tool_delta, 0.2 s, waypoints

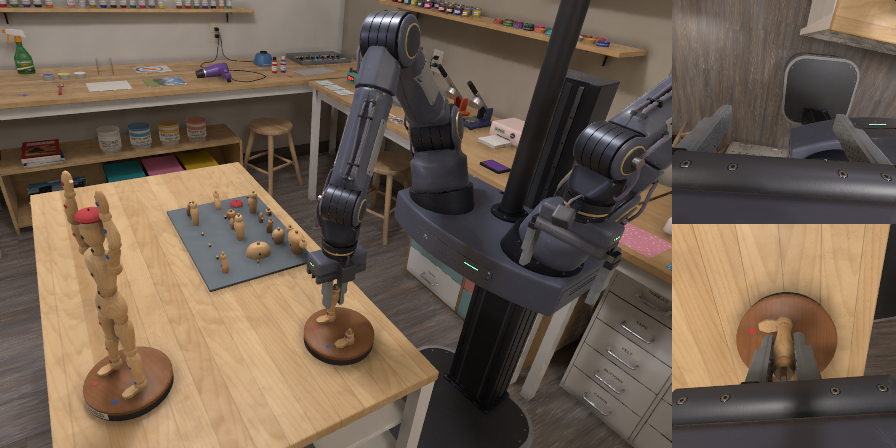R 39 626 727, -1 100 -1, 86 2 51, 20. L 401 441 604, 0 100 0, -60 0 80, 110. Base. Camera 707, 4 52 85, 100 -7 0

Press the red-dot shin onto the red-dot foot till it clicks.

R500501508500500500480 L500500500500500500500 B500500500
